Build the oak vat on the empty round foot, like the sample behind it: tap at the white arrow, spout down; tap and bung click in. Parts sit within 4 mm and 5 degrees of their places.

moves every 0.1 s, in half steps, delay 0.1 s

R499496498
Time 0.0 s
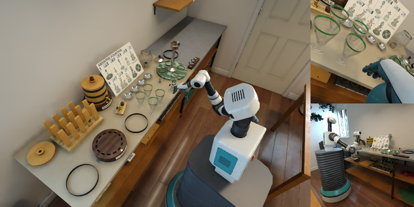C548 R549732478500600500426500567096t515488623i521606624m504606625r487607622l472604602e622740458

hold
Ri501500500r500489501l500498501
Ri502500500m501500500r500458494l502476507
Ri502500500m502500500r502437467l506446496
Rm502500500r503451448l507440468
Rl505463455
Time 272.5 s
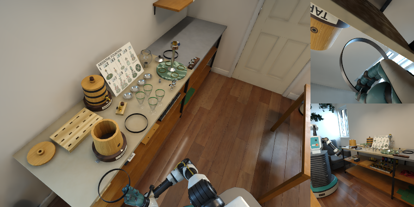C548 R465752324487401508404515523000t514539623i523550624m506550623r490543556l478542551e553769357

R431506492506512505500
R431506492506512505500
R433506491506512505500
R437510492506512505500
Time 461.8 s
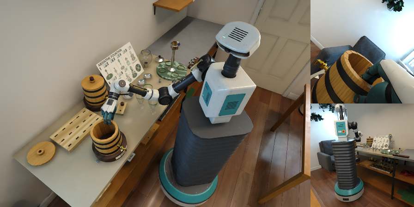C548 R434722410489590459476457413015t515533625i521564626m504564625r490543556l479542551e518710454

Ri500493498
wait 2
Ri500495500m500494501
Ri501493499m500491500
Ri500490499m500489500
Ri500487497m501490498
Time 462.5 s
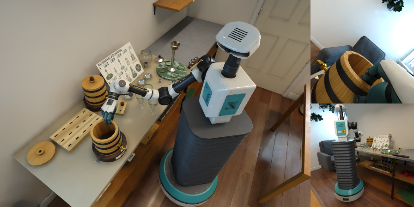C548 R434722410489590459476457413014t514532626i522562626m504560627r490543556l479542551e518710454

Ri499486496m501491496
Ri499487494m501497495
Ri498491496m500503497
Ri498493496m500507498
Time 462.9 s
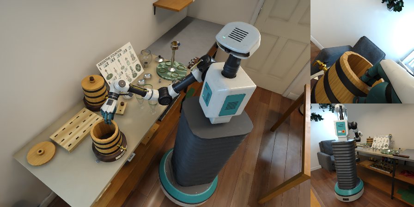C548 R434722410489590459476457413013t515530626i522558625m505558626r490543556l479542551e518709454

Rm499506497
Rm498503498
hold
hold
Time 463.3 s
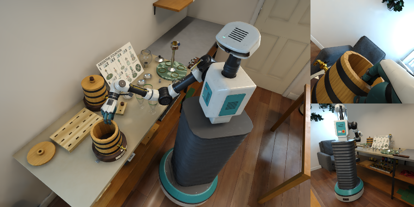C548 R434722410489590459476457413016t514532626i520561625m503564623r490543556l479542551e518710454

R502494499504500499500
R504492499510500497500
R504492499513500496500
R504490499516500497500i502498501m501495503
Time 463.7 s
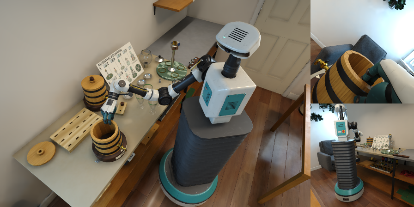C548 R434722410490592462476460411015t514532625i520561625m503564623r490543556l479542551e518709453

R504490501516500497500i503496501
R506490498515500495500i503494501m502495502
Ri501491499m502493500
Ri499489497m502490498
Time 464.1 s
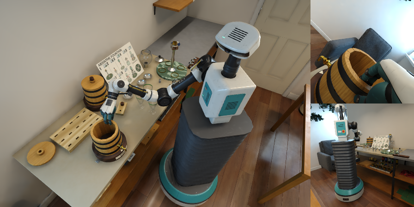C548 R434721410493596473474472408014t514533625i524563628m504562627r490543556l479542551e516706449

Rm501490496
Ri499491497m499490494
Rt501508498i499494498m499494496
R505496503t500503499i500498499m500498499
R506496505t500499500i500502500m501501501
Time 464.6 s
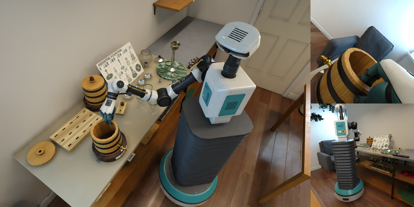C548 R434721410493596473474473407013t514532626i524561627m504560626r490543556l479542551e516706449

R506496507t500497500i500503500m501503501
Rt500495500i499504500m500504500
Rt501486499i500513498m500514497r500499502l500500503
Rt501478499i500525497m500526496r500498506l500499503
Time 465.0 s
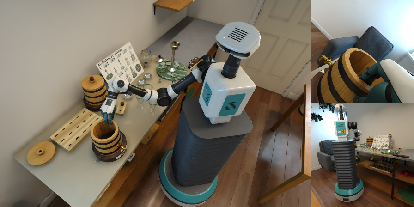C548 R434721411493596473474472407021t514529625i524566627m505565628r490543556l479542551e516707449

R501498498t500483499i500520497m501521497r500499504l501498506
R500496494i500508499m501509499l500499503
R502480491i500498501m501499501r500500502l500500503
R502462493i500497501m500497501l500500502
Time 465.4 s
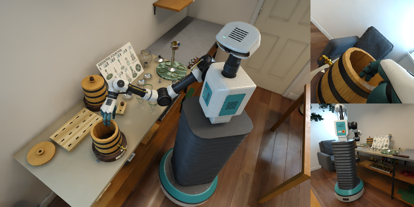C548 R434721411493596473474472407063t515509624i524588624m506588624r490541561l479540556e516707449

R503444495r500500502
R501436498t501501500i500499500r500500502
R502440499r500500502l500499501
R502452501
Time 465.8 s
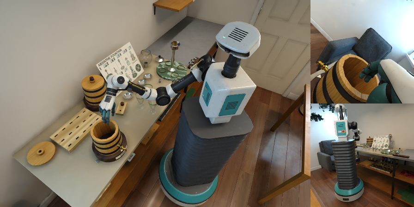C548 R434710410493596473475472407061t515509624i524585625m506585625r490541564l479540558e512702448

R504470499r500499501
Rr500499501l500500501
Rr500499501
hold
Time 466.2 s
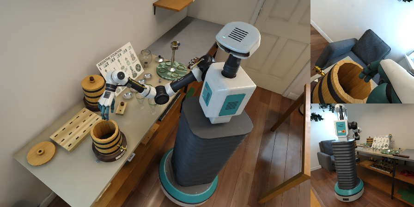C548 R434705411493596473474472407060t515509624i524584625m506585625r490540566l478539560e511701448

Rt498491500i497493500m498493500r500495504l502497503
Rt496478498i498486501m498486501r499500509l501500508
Rt496476497i499481498m498480496r499503513l499503511
Rt497482496i500478495m500479493r499505513l498503511
Ri499478493m501480491r499506513l498505511
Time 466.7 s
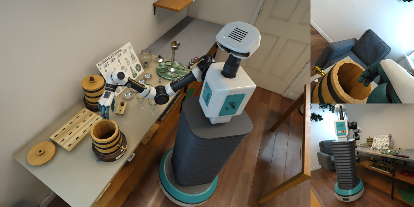C548 R434705411493596473474472407065t511487622i522567625m504567623r489540577l478540569e511701448

Ri499481493m501483493r499508513l499507511
Ri499484493m501485493r499510512l499508510
Ri499490495m500490495r500511511l500506508
Rr500513510l501504507
